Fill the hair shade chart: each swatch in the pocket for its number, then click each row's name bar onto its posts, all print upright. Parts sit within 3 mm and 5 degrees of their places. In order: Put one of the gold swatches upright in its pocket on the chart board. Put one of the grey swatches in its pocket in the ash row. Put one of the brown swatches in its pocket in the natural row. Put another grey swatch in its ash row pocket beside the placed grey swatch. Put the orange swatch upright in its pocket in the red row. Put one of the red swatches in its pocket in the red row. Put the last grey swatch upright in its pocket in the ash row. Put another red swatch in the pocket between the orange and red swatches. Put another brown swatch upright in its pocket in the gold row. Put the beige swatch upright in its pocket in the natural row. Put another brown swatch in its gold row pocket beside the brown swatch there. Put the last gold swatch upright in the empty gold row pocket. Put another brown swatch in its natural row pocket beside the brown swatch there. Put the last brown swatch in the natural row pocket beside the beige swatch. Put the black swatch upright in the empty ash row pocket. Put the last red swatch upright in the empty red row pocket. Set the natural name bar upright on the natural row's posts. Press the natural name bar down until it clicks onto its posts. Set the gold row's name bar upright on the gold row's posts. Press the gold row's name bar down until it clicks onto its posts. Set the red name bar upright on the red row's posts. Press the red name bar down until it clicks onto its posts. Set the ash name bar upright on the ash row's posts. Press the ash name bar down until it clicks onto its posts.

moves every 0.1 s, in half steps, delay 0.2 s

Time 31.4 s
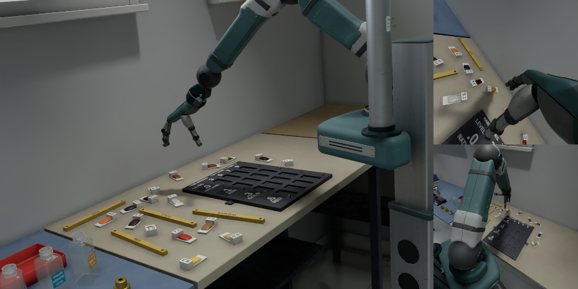C516 R459604642500600500407500538096t515488623i521606624m504606625e550495609

hold
Rm500498500
Ri498500500m500481499
Ri496500500m500456485
Ri495500500m501445462
Rm502458456
Ri498500500m502482469
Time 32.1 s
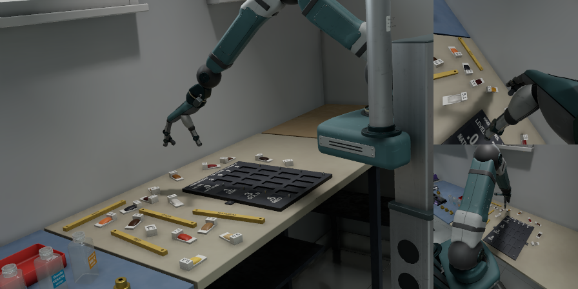C516 R459604642500600500407500538080t515488623i518606624m504562610e550495609

hold
Rm500499494
Rm500500495
R500494500
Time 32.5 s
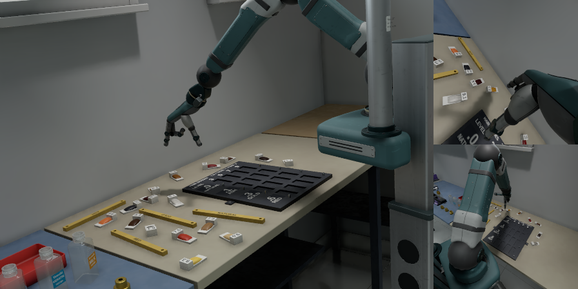C516 R459604642500600500407500538071t515488623i516605624m506544577e550495609

R500482500e500482500
R500466500e500464500
R500454500e500456500
R502448500e504454499
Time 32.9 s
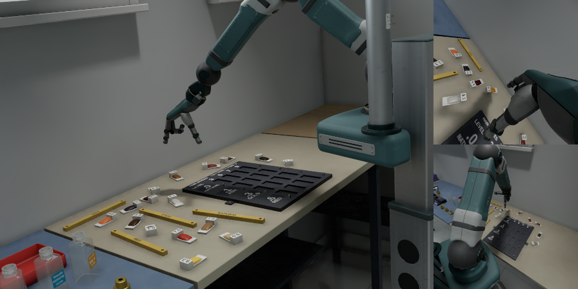C516 R459598642500600500407500538072t515488623i516605624m506544575e551491609

R500454500e502456498
R500458500e500460500
R500464500e498462502
R500478500e493470503
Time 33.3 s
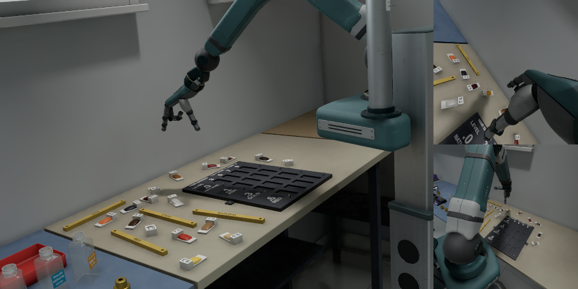C516 R459588642500600500407500538072t515488623i516605624m506544575e551481609

hold
R500500500
hold
hold
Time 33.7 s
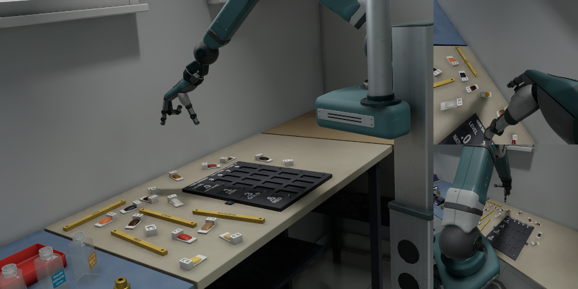C516 R459587642500600500407500538072t515488623i516605624m506544575e550478609

hold
B500500499
B499500494
B497500486
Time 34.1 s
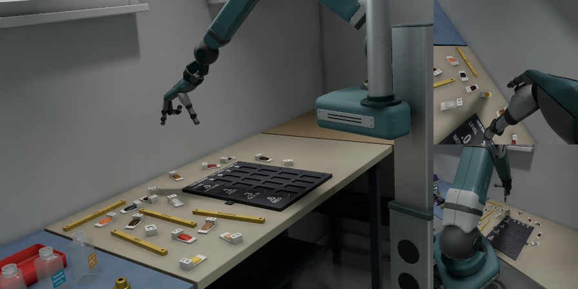C516 R459586642500600500407500538072t515488623i516605624m506544575e550478609

B495500477
R502498502 B493500469
B492500462
R502500500 B491500456
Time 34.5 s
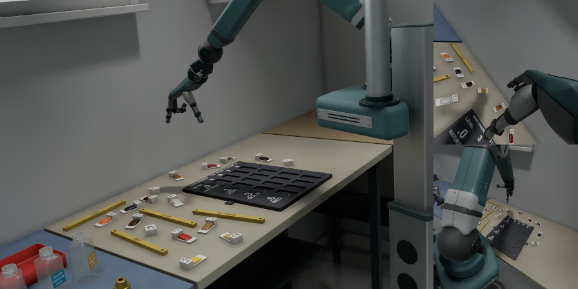C516 R465586650500600500410500543072t515488623i516605624m506544575e554478611

R502500500 B490501449
B488501443
B487501439
B486501434
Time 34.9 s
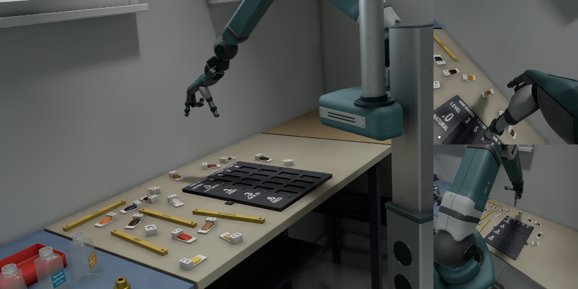C516 R484586671500600500419500559072t515488623i516605624m506544575e563478616

R502500500 B485501429
R502500502 B484501425
B484501422
B483501421
